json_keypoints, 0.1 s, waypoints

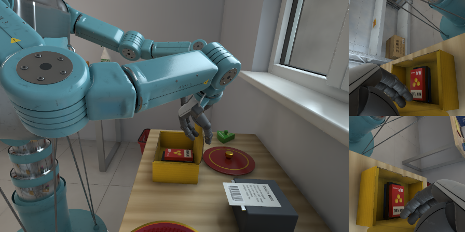R 535 -222 885, 39 7 -92, -51 85 -15, 37, tips 16 21 124, 21 72 125, 4 75 125. L 580 13 886, 34 -21 -92, 78 60 15, 44, tips 15 -17 124, 21 -76 125, 4 -77 125. Base. Camera 377 -707 1134, 16 92 -35, 99 -15 4
{"right": {"points": [487.9, -230.0, 995.2, 549.2, -246.2, 889.4, 520.0, -197.6, 880.6], "thumb": [15.6, 21.1, 123.9], "index": [21.1, 72.5, 125.0], "middle": [3.9, 74.5, 124.6]}, "left": {"points": [540.1, 37.3, 996.5, 605.6, 31.9, 891.1, 555.3, -6.7, 881.4], "thumb": [15.3, -17.2, 124.1], "index": [21.0, -76.1, 125.4], "middle": [4.0, -76.7, 125.4]}, "base": [0.0, 0.0, 0.000]}

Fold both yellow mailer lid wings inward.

{"right": {"points": [487.7, -228.9, 993.3, 550.0, -248.0, 887.7, 519.9, -193.4, 878.9], "thumb": [15.4, 17.2, 124.4], "index": [21.1, 76.1, 125.2], "middle": [3.9, 75.2, 125.1]}, "left": {"points": [539.3, 37.1, 994.7, 604.2, 32.5, 889.0, 555.5, -7.3, 879.9], "thumb": [15.3, -16.9, 124.2], "index": [20.8, -76.5, 125.2], "middle": [3.9, -77.3, 125.3]}, "base": [0.1, 0.0, 0.000]}
